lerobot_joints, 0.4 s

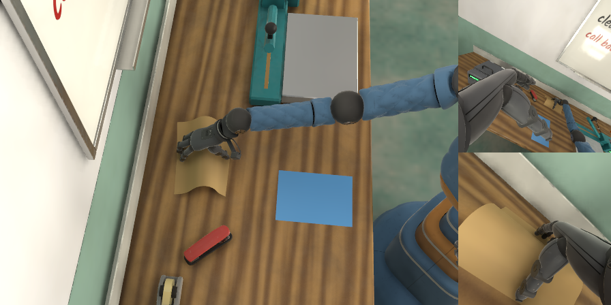R joints 53 37 5 36 12 -55 12, 601 -673 9, 1 -1 -100, 75 -67 1, 96, tips 17 -23 117, 30 111 120, 6 116 119, -18 109 120. L joints 98 26 -36 97 91 -82 85, 456 18 568, -25 -83 -49, -97 24 9, 96, tips 17 13 122, 29 -106 124, 6 -107 125, -18 -107 121. Torso joints 377. Camera 1002 -20 1515, -28 -36 -89, -78 63 -2
{"right_j1.pos": 52.7, "right_j2.pos": 37.2, "right_j3.pos": 5.0, "right_j4.pos": 36.3, "right_j5.pos": 12.1, "right_j6.pos": -54.6, "right_j7.pos": 12.2, "right_grip.pos": 100, "right_thumb_x.pos": 16.5, "right_thumb_y.pos": -22.7, "right_thumb_z.pos": 117.3, "right_index_x.pos": 29.7, "right_index_y.pos": 111.3, "right_index_z.pos": 120.4, "right_middle_x.pos": 5.6, "right_middle_y.pos": 116.3, "right_middle_z.pos": 119.1, "right_ring_x.pos": -18.2, "right_ring_y.pos": 108.9, "right_ring_z.pos": 120.4, "left_j1.pos": 98.1, "left_j2.pos": 25.6, "left_j3.pos": -35.8, "left_j4.pos": 97.2, "left_j5.pos": 90.5, "left_j6.pos": -81.9, "left_j7.pos": 85.0, "left_grip.pos": 100, "left_thumb_x.pos": 16.8, "left_thumb_y.pos": 12.6, "left_thumb_z.pos": 122.0, "left_index_x.pos": 29.1, "left_index_y.pos": -105.9, "left_index_z.pos": 123.5, "left_middle_x.pos": 5.6, "left_middle_y.pos": -106.9, "left_middle_z.pos": 124.6, "left_ring_x.pos": -18.0, "left_ring_y.pos": -107.0, "left_ring_z.pos": 121.0, "t1.pos": 377.2}

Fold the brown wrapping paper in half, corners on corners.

{"right_j1.pos": 53.2, "right_j2.pos": 37.2, "right_j3.pos": 4.9, "right_j4.pos": 35.8, "right_j5.pos": 12.2, "right_j6.pos": -55.3, "right_j7.pos": 12.0, "right_grip.pos": 100, "right_thumb_x.pos": 16.5, "right_thumb_y.pos": -14.7, "right_thumb_z.pos": 119.9, "right_index_x.pos": 29.5, "right_index_y.pos": 104.1, "right_index_z.pos": 123.9, "right_middle_x.pos": 5.6, "right_middle_y.pos": 109.9, "right_middle_z.pos": 122.4, "right_ring_x.pos": -18.1, "right_ring_y.pos": 105.2, "right_ring_z.pos": 120.6, "left_j1.pos": 98.1, "left_j2.pos": 25.6, "left_j3.pos": -35.8, "left_j4.pos": 97.2, "left_j5.pos": 90.5, "left_j6.pos": -81.9, "left_j7.pos": 85.0, "left_grip.pos": 100, "left_thumb_x.pos": 16.8, "left_thumb_y.pos": 12.6, "left_thumb_z.pos": 122.0, "left_index_x.pos": 29.1, "left_index_y.pos": -105.9, "left_index_z.pos": 123.5, "left_middle_x.pos": 5.6, "left_middle_y.pos": -106.9, "left_middle_z.pos": 124.6, "left_ring_x.pos": -18.0, "left_ring_y.pos": -107.0, "left_ring_z.pos": 121.0, "t1.pos": 377.1}
